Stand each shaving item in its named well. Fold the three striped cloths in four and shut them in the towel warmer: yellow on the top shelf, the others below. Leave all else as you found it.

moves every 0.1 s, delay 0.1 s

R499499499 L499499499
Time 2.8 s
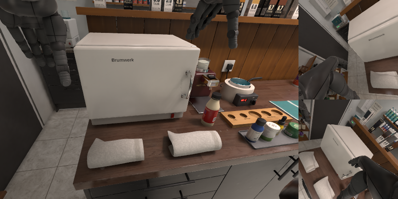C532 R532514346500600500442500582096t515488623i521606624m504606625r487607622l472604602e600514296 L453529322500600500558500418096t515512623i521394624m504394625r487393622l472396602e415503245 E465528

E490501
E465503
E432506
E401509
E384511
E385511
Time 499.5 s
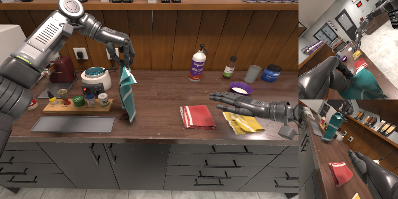C540 R572604348476593528438463569030t556604574i527643596m504653602r483645597l460623585e632561249 L474562375529596500404529501000t515467625i523453625m506451626r490457556l478458551e412553313 E500539

L476508496500500499500
L489512497e489508495
L503514497500500499500e495508498
L514515498500500498500e501510501
L519514499e505511502
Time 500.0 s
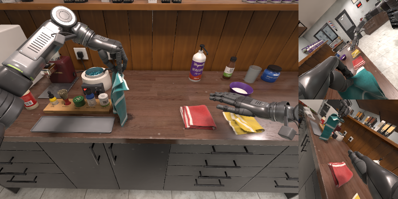C540 R572605348476593528438463569030t556604574i527643596m504653602r483645597l460623585e632561249 L469568374530595500405530501000t515467625i523453625m506451626r490457556l478458551e406557311 E500539

L521513499500500498500e507510503
L521513499500500498500e507508503
L520513499500500498500e507509502
L520514499500500498500
L520513499500500498500
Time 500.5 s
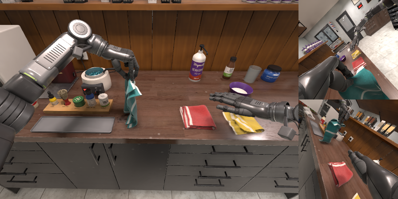C540 R572605348476593528438463570030t556604574i527643596m504653602r483645597l460623585e632561249 L480575374533594500406533501000t515467625i523453625m506451626r490457556l478458551e409562312 E500539

L520513499500500498500
L520513499501500498500
L520513499501500497500
L520513499
L520513499500500498500
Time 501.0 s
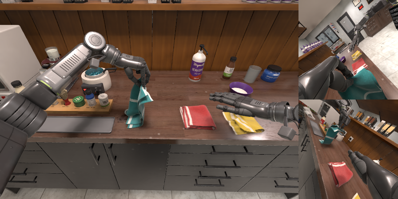C540 R571605348476593528438463570030t556604574i527643596m504653602r483645597l460623585e632561249 L491583374536593500407536501000t515467625i523453624m506451626r490457556l478458551e413567314 E500539

L520513499500500498500
L520513499500500498500
L521512499500500498500
L522511499500500498500
L521510499501500497500e513505503
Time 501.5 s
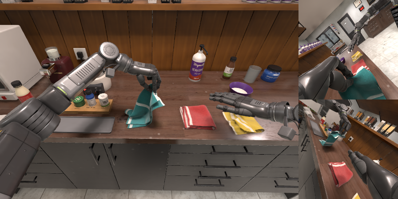C540 R571605348476593528438463570030t556604574i527643596m504653602r483645597l460623585e632561249 L502590374539592500408539501000t515467625i523453624m506451626r490457556l478458551e420572315 E500539

L522510499
L521510499500500498500
L523510498500500498500
L522510499500499497500
L522509499
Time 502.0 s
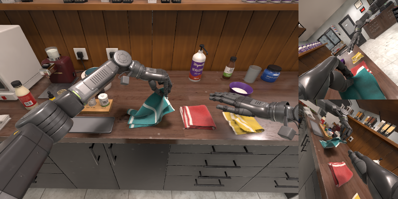C540 R571605348476593528438463570030t556604574i527643596m504653602r483645597l460623585e632561249 L514595374542591500409542501000t515467625i523453624m506450626r490457556l478458551e427575316 E500539

L522509499500500498500
L522510498500500497500
L522510498
L522509499501500498500
L519507499501500498500
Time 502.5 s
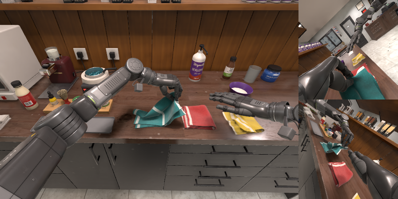C540 R571605348476593528438463570030t556604574i527643596m504653602r483645597l460623585e632561249 L526601374545589500411545501000t515467625i523453624m506450626r490457556l478458551e436578316 E500539

L515506499500500498500
L510504499
L507503499500500499500
L503501499
hold
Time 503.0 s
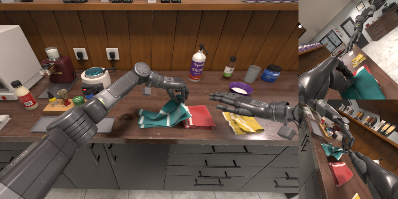C540 R571605348476593528438463570030t556604574i527643596m504653602r483645597l460623585e632561249 L533604374547588500412547501000t515467625i523453624m506450626r490457556l478458551e443579315 E500539

hold
hold
hold
hold
hold
L499498499
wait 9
L497495499500499500500
L494490498500497501500e488495502
L490486497500496501500
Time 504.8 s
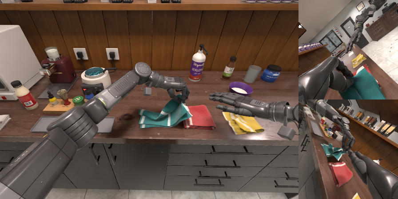C540 R571605348476593528438463570030t556604574i527643596m504653602r483645597l460623585e632561249 L533603374547588500412547501000t515467625i523453624m506450626r490457556l478458551e443579315 E500539

L488483496500495501500
L486480497500494502500
L485478497500493502500
L485477497499493502500
L485477496499493502500
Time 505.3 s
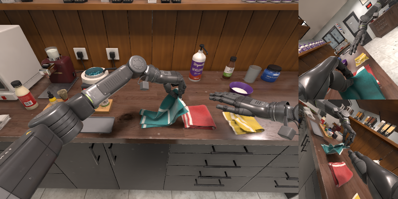C540 R571604348476593528438463569030t556604574i527643596m504653602r483645597l460623585e632561249 L527595374544590504411545492000t514467625i523453624m506450626r490457556l478458551e433576316 E500539

L485477496500493503500
L484477496500493503500
L485478496499493502500e482482499
L485479496499492502500e481481498
L486482496499492502500
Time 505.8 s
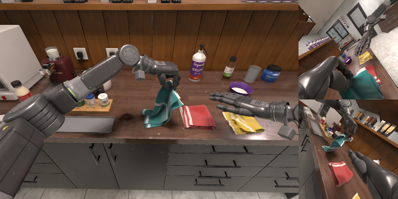C540 R571605348476593528438463569030t556604574i527643596m504653602r483645597l460623585e632561249 L520584372539591509411540480000t514467625i523453624m506450626r490457556l478458551e422568316 E500539

L486484495499492502500
L486487495499491501500
L487488494500491501500t505466485
L487488495500491502500
L488488495499491502500
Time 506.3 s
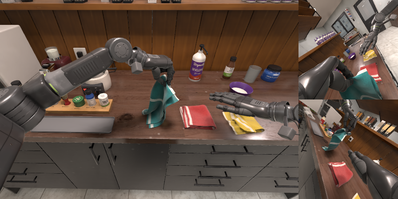C540 R571605348476593528438463570030t556604574i527643596m504653602r483645597l460623585e632561249 L513577371535593513414538466000t514467625i522454624m506450626r490457556l478458551e413561314 E500539

L488489495499491502500
L488489495499491501500
L487488495499491501500
L487488495499491501500
L487488495499491502500
